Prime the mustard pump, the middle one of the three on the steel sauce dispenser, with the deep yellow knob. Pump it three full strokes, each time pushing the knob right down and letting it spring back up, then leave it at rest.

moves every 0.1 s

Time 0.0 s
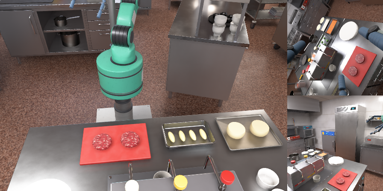C540 R435586496478551417406511532128e483562681

R500500500500500500460
R498501494500501498460
R496502484501504495460
R494504472502507492500
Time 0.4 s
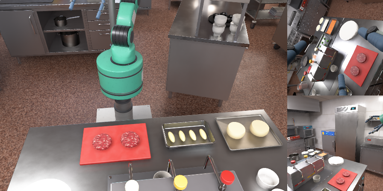C540 R434586492477553418408515535117e482560678

R494506462502509489460
R496507455502510487460
R497509450502510486460
R500510448502509486460
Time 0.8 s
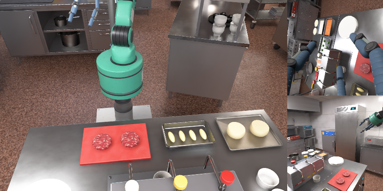C540 R432590472477561424418531549086e473548657

R504511448503508487460
R509511448503507487460
R512512449502507487460
R515512451502507486460
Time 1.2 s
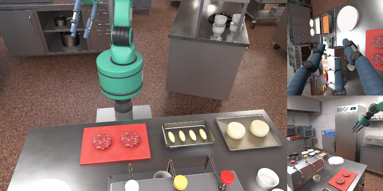C540 R436595451481569430432542560048e467540632

R517513451503507486460
R520513452503507487460
R523514454502506487464
R525514456501506486500
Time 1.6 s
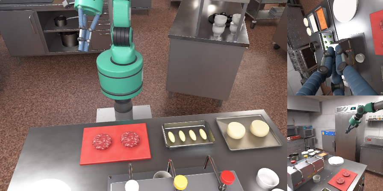C540 R445601430488575435449551569005e463536608

R527514456501506486500
R529515457502505488500
R530515458502504489500
R532515459501502491500
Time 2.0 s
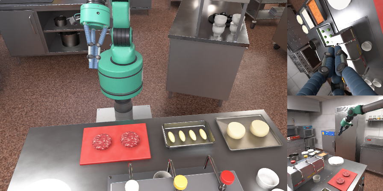C540 R457608412496579439464556575002e463537586

R533515460500499494500
R535516462498497496500
R535516463497496498500
R536516464497495499500
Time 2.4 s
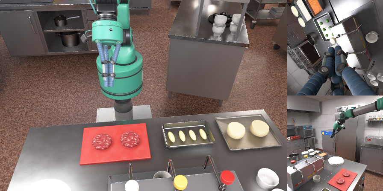C540 R472615395502579439463558573002e464541569

R536517464497494500500
R536517465497494500500
R537517466497495499500
R539517467497495499500
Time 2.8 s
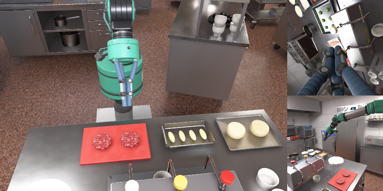C540 R488622380506577437459559569002e468546554

R539519467498495499500
R539519468497495500500
R538519469497495500500
R538520470497495499500
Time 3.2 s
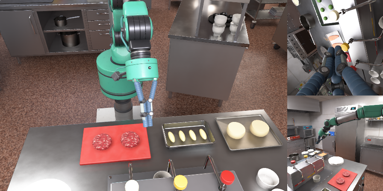C540 R504631366510576436454561565002e474553539

R539521470497495499500
R538523470497496499500
R538524471497496499500
R535525473497496499500
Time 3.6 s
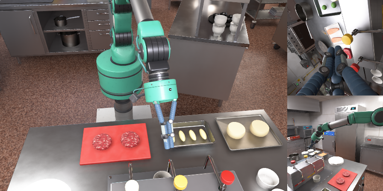C540 R521642354515575435451563561002e481562526

R531524475497497500500
R525523478498497500500
R518521482
R510517487498499499500
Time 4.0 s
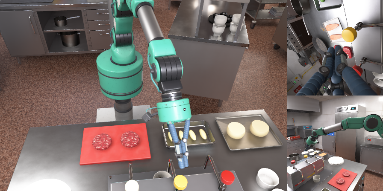C540 R530652345517574435450563559002e486571515

R505511492498499499500
R502506496
R500502498
hold
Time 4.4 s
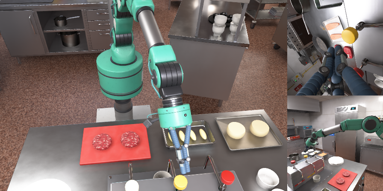C540 R531655343518573434450565558002e487574513

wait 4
R500499500
hold
hold
R500500499
R500508496
R500518492
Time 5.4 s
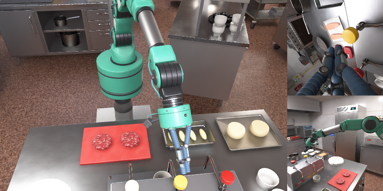C540 R531656342518573434450564558002e487574512

R500527493
R500529497
R499526500
R500525500
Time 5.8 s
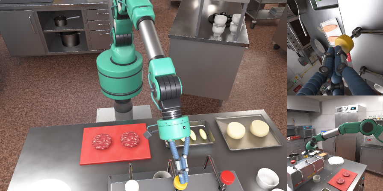C540 R531667340518573434450565557002e487579509

R500522500
R500519501
R500517501
R500516500
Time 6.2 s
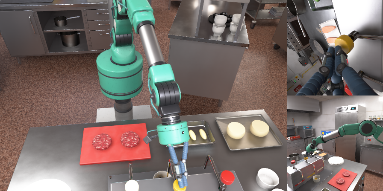C540 R531673340518572433450565557002e488580508

R500513500
hold
hold
R500505500
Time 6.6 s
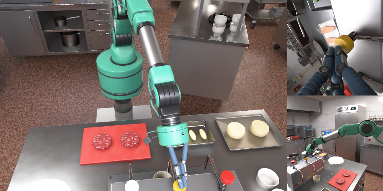C540 R531673340518572433450565557002e488581507

R500499501
R500490501
R500485501
R500483501
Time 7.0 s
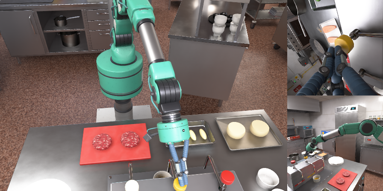C540 R531668340518572433450565557002e488579508

R500484500
R500488500
R500493500
R500503500
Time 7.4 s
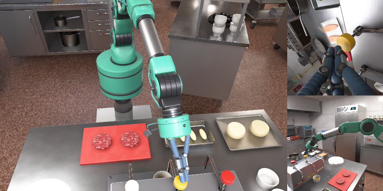C540 R531664340518573434450564558002e487578509

R500512500
R500519500
R500520500
R500520501
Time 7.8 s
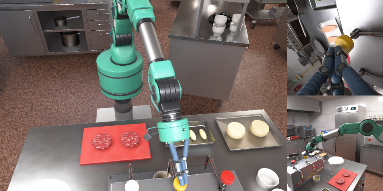C540 R531669340518572433450565557002e488579508

R500519501
R499517501
R500516500
hold
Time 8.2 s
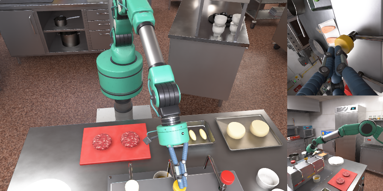C540 R531673340518572433450565557002e488581507

hold
R500505500
R499499500
R500490501
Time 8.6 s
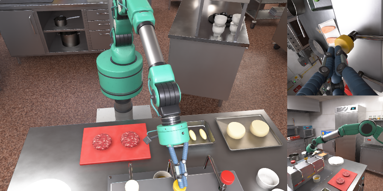C540 R531672340518572433450565557002e488580508

R500485501
R500483501
R500484500
R500488500
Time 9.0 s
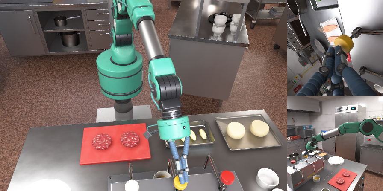C540 R531665340518573434450565557002e487578509

R500493500
R500503500
R500512500
R500519500
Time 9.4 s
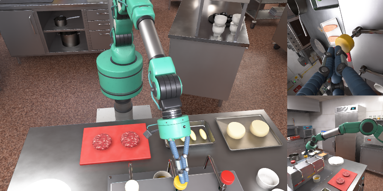C540 R531666340518573434450564558002e487578509

R500520500
R499520500
R499519500
R499517500
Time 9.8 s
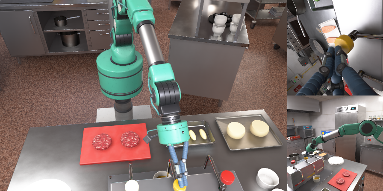C540 R531672340518572433450565557002e488580508

R500516500
hold
hold
R499511500
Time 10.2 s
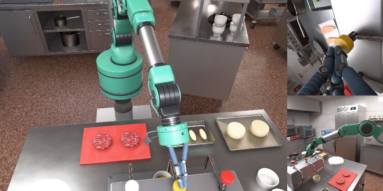C540 R531673340518572433450565557002e488581507

R499507500
R499500500
R500491500
R500482500
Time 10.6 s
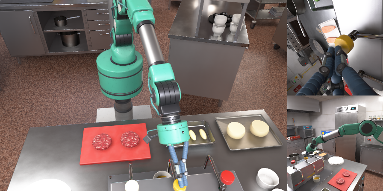C540 R531671340518572433450565557002e488580508

R499475502501500500523
R498466504500500500500
R497460509500500500540
R496456516500500500540
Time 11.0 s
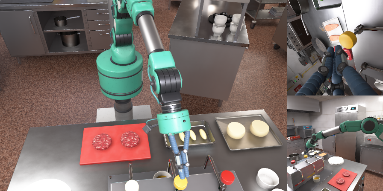C540 R531658342518573434450565557012e487575512

R494459523500500500540
R493462529500500500540
R492468531500500500540
R492475530501500500540
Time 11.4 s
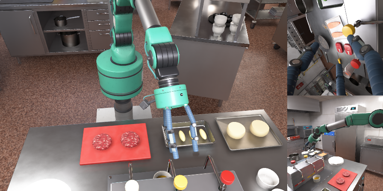C540 R528641354518572433450565557088e483563525

R493483526501500501540
R495490519
R497495512
R499498504
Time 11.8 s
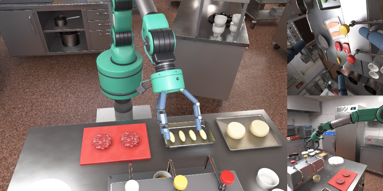C540 R526636362517572433449565557128e481558533

hold
hold
hold
hold
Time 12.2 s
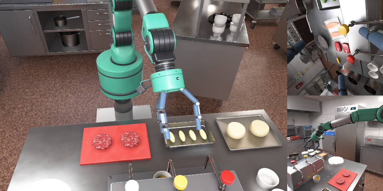C540 R526636362517573434449564557128e481558533

hold
hold
hold
hold
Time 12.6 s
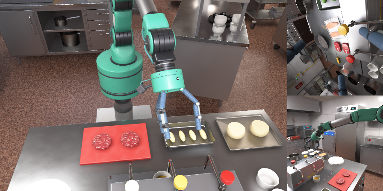C540 R526636362517573434449564557128e481558533

hold
hold
hold
hold
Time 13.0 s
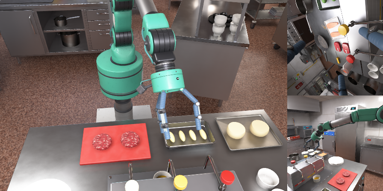C540 R526636362517573434449564557128e481558533

hold
hold
hold
hold
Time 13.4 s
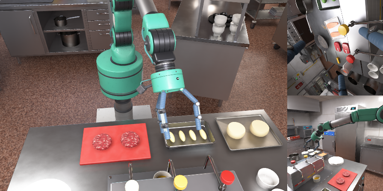C540 R526636362517573434449564557128e481558533

done
